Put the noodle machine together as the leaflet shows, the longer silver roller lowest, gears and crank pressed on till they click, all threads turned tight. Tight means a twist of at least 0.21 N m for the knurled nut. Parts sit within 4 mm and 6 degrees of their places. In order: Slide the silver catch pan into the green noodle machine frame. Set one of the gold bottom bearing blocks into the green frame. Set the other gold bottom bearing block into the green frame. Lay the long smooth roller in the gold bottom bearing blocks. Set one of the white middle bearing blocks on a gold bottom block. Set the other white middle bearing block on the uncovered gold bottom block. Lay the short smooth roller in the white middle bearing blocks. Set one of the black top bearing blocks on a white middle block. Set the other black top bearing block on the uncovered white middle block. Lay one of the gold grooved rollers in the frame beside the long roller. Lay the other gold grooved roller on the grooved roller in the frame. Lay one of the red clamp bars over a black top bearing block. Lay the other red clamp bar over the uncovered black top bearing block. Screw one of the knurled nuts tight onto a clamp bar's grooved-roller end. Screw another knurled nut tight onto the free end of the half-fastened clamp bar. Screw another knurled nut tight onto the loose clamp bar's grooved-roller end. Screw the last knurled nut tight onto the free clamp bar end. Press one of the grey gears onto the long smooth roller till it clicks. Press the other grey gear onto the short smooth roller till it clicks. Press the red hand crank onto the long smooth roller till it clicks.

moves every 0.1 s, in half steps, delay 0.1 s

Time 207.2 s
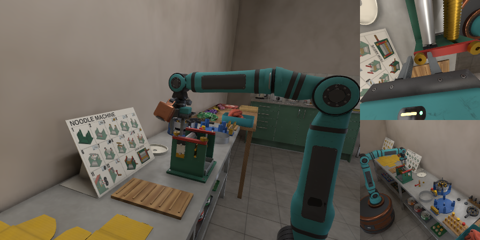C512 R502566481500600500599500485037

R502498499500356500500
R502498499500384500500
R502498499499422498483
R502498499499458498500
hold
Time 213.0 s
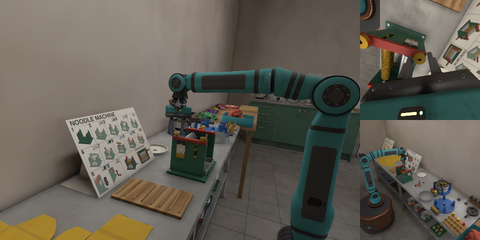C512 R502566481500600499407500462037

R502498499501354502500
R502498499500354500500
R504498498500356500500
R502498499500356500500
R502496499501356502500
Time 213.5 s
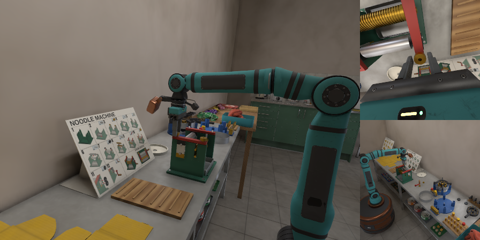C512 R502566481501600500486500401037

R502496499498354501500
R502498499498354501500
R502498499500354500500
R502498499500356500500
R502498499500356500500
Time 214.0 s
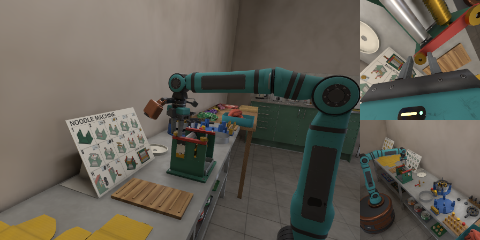C512 R502566481500600500579500438037

R502498499500356500500
R502498499500354500500
R502498499500354500500
R502498499500356500500
R502498499499382498500
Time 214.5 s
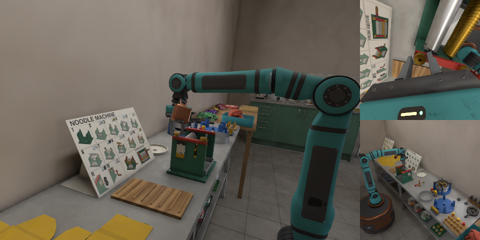C512 R502566481500600500593500537037

R502498499499420498483
R501498497500458500500
hold
R502498499
hold
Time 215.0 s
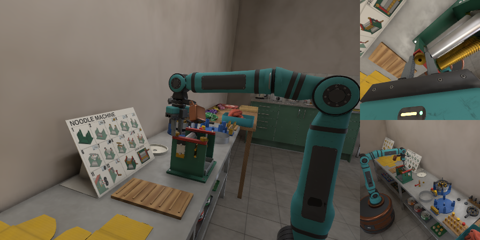C512 R502566481500600500574500567027

R502498499500500500492
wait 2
R502498499500546500500
R502498499500594500500
R502498499500630500500
R502498499500640500500
R502498499500644500500
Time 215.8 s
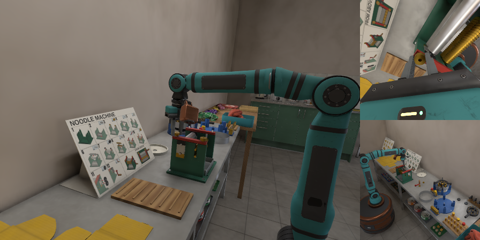C512 R502566481500600500597500523027

R502498499500644500500
R502498499500646500500
R502498499499644498500
R502498499500646500500
R499498498500646500500
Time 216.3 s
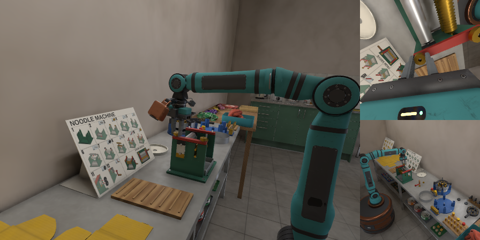C512 R502566481500600500569500428027

R500498500500646500500
R500498500500644500500
R500498500500644500500
R500498500500644500500
R500498500500646500500
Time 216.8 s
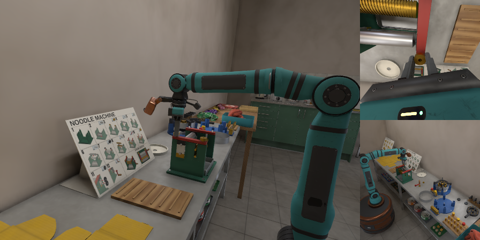C512 R502566481500600500473500404027

R500498500500646500500
R500498500500646500500
R500498500500646500500
R500498500500644500500
R501498502500644500500
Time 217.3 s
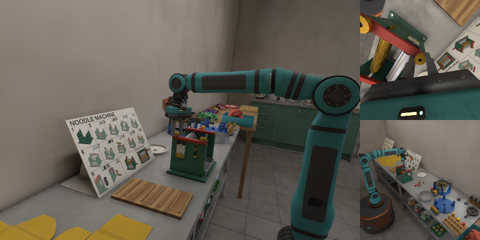C512 R502566481500600499403499475027

R501498502500644500500
R501498502500646500500
R501498502500646500500
R501498502500646500500
R503498501500646500500
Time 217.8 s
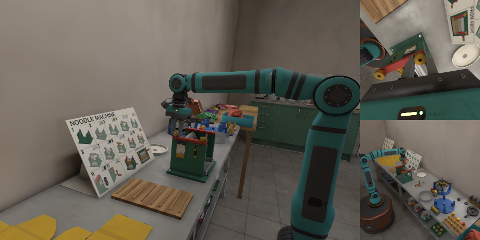C512 R502566481499600500430499571027

R503498501500646500500
R503498501500644500500
R503498501500616500500
R503498501500580500510
R502498499500542500500
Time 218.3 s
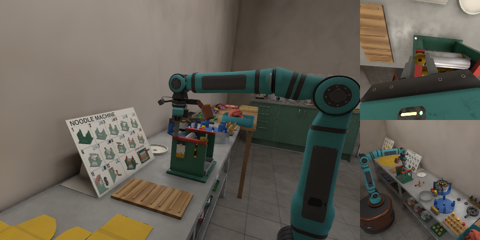C512 R502566481500600501518499598027

R502498499
hold
hold
hold
R502498499500454500500
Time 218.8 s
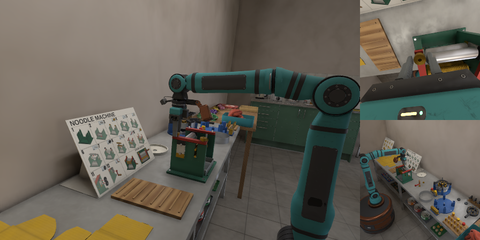C512 R502567481500600501531499595037

R502498499500408500500
R502498499500372500500
R502498499500360500500
R502498499500358500500
R502498499500358500500
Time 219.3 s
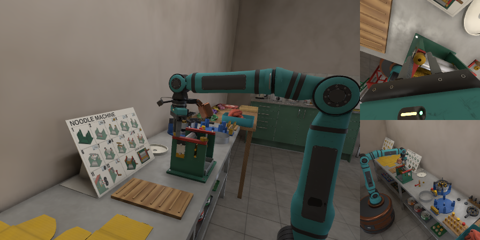C512 R502567481500600500453500588037

R501496497500358500500
R501496497501356502500
R501496497501356502500
R502498499501356502500
R502498499501356502500
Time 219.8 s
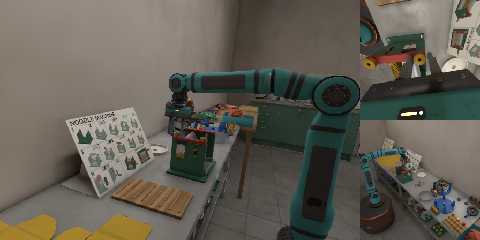C512 R502566481500600499400500505037

R502498499501356502500
R504498498501358502500
R504498498501358502500
R502498499501358502500
R502498499500356500500
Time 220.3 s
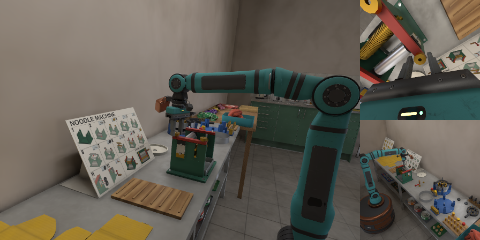C512 R502567481500600500444500417037

R502498499500356500500
R502498499500356500500
R502496499500356500500
R502496499498364501500
R502498499498396501500
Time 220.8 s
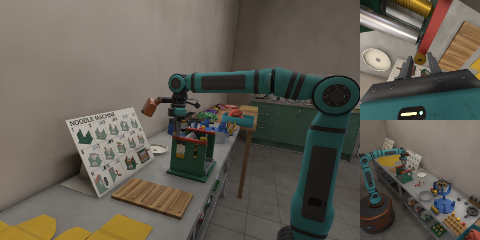C512 R502566481500600500542500409037

R502498499498432501483
hold
R502498499500486500500
hold
hold
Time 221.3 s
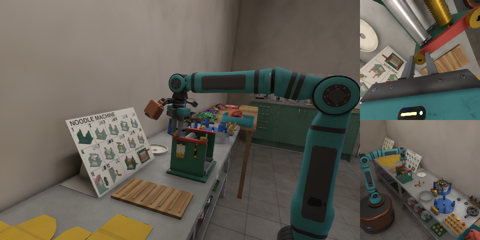C512 R502566481500600500568499426027

R500498500500502500492
hold
hold
hold
R500498500500546500500
R500498500500594500500
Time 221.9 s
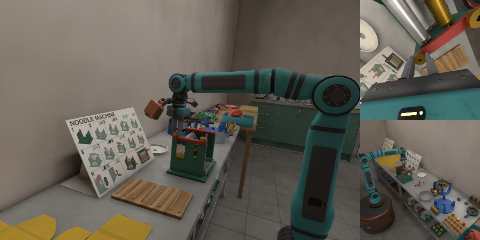C512 R502566481500600499564499423027

R500498500500630500500
R500498500500642500500
R500498500500646500500
R500498500500648500500
R500498500500648500500
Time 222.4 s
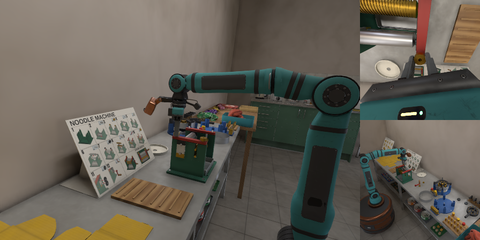C512 R502567481500600499472499404027

R500498500500648500500
R500498500500646500500
R500498500500644500500
R500498500500644500500
R500498500500642500500
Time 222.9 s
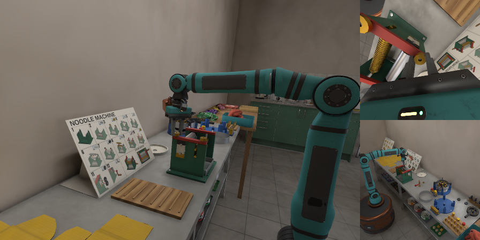C512 R502567481499600499403499474027

R500498500499642498500
R500498500499642498500
R500498500499636498500
R500498500499604498500
R500498500499568498500
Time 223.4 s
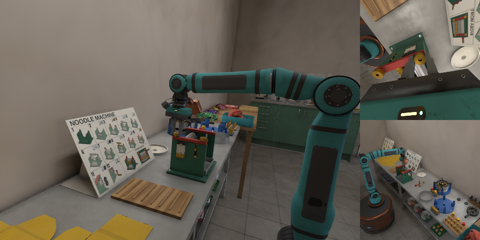C512 R502567481499600500423499564027

R500498500500534500500
R500498500500516500500
hold
hold
hold
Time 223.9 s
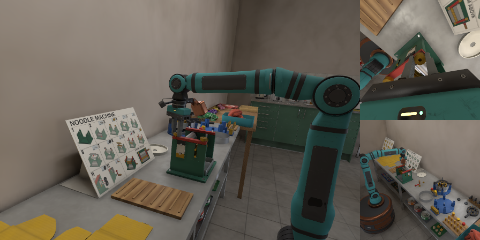C512 R502567481500600500433500574027

R500498500500502500511
hold
R502498499500502500500
hold
hold
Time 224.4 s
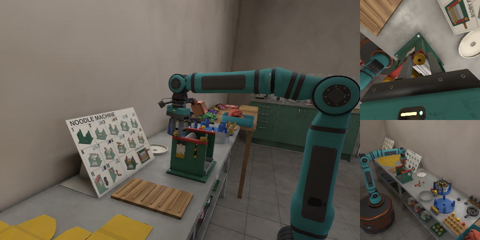C512 R502567481500600500433500574038

hold
R502474499
R502450505
R504426524500490500500
R511422552500478500512
R516438598500460500500
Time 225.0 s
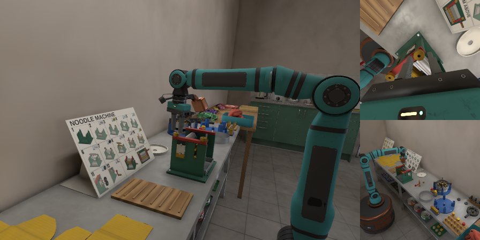C512 R502559483500600500431500573038

R523462637500446500500
R526492664500432500500
R527514675500420500500
R528530676502412499500
R529540676503406501500
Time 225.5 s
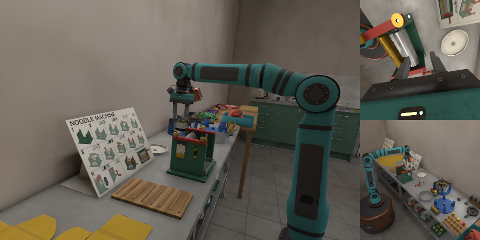C512 R506554512500600499407500537050

R529548676503402501500
R529556674503400501500
R527566670503400501500
R527576666503404501500
R526590658503408501500
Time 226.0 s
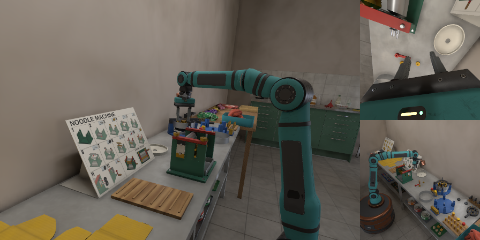C512 R511565548500600499405499468050

R525602647502414499500
R520620625502424499500
R517628600502434499500
R512616565503452501500
R508592536501470502500
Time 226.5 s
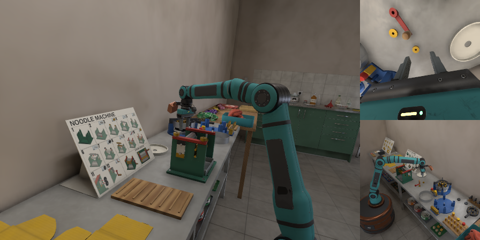C512 R515588575500600499437500422050

R505560515501484502500
R502534505
R500516500
hold
R501500497
